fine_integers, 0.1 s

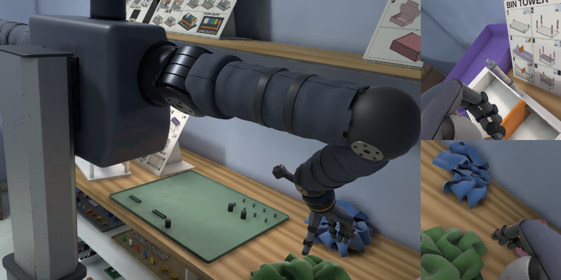R 359 -403 152, 0 0 -100, 98 -19 0, 96, tips 15 -12 123, 21 106 124, 4 106 125, -13 107 122, -28 104 102. L 418 546 276, 3 5 -100, -55 -84 -6, 8, tips 15 -35 124, 24 -59 124, 5 -59 125, -10 -43 56, -22 -42 51. Base. Camera -450 -694 653, 74 60 -31, 65 -76 8
35927,-40287,15179,24279,19932,26,9600,1496,-1197,12309,2110,10565,12424,396,10618,12530,-1254,10668,12163,-2812,10436,10223,41772,54639,27551,-29597,8832,-286,846,1490,-3515,12356,2432,-5853,12438,521,-5869,12457,-1038,-4305,5573,-2187,-4163,5098,0,0,0

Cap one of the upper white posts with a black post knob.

35925,-40309,15176,24279,19930,25,9600,1493,-1193,12310,2112,10562,12425,393,10616,12531,-1256,10666,12164,-2814,10435,10224,41643,59846,28940,-29554,8843,-295,0,1498,-5212,11759,2268,-5083,12182,561,-5007,12104,-1060,-4340,5545,-2139,-4142,5147,2,10,-3
